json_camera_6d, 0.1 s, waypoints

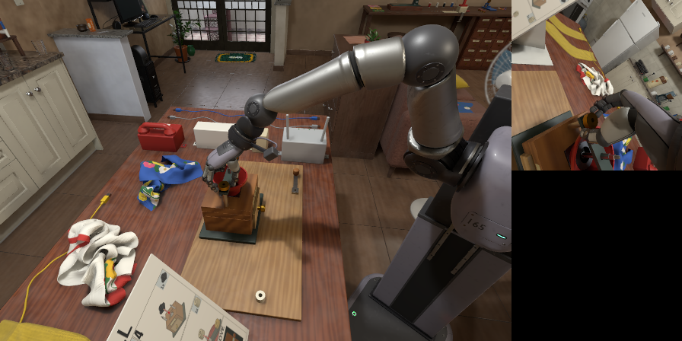R -76 33 646, 2 76 65, -97 18 -18, 29, tips 12 19 105, 20 60 105, 6 61 105, -8 34 55. Base. Camera 1501, -1 -76 -65
{"arm": {"position": [-0.076, 0.033, 0.646], "rotation": [0.252, 0.626, -0.738, -0.967, 0.178, -0.180], "gripper": 0.029, "thumb": [0.012, 0.019, 0.105], "index": [0.020, 0.060, 0.105], "middle": [0.006, 0.061, 0.105], "ring": [-0.008, 0.034, 0.055]}, "base": [0.000, 0.000, 0.000]}

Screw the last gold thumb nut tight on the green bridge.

{"arm": {"position": [-0.077, 0.033, 0.645], "rotation": [0.929, 0.234, -0.288, -0.371, 0.604, -0.706], "gripper": 0.029, "thumb": [0.012, 0.018, 0.104], "index": [0.020, 0.060, 0.105], "middle": [0.006, 0.061, 0.105], "ring": [-0.008, 0.034, 0.055]}, "base": [-0.001, 0.000, 0.000]}
